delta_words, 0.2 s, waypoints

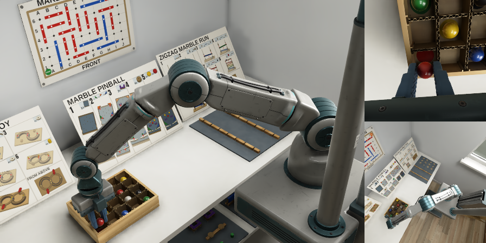R -297 908 821, 0 100 -1, 74 0 67, 23. Base. Camera 1741, -3 57 82, 100 6 0

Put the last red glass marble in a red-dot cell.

R left 2 down 10 away 2 close 23
